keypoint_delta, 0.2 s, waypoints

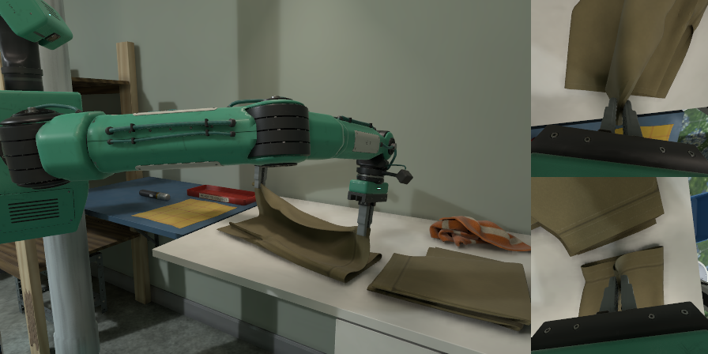R 239 293 821, -11 99 -13, -69 -17 -70, 6. L -19 254 1165, -9 99 -10, -70 -14 -70, 11. Base. Camera 383, 0 19 98, 100 0 0

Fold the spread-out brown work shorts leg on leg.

R485484487508502507502502501 L479473480504500502498499496 B500500500
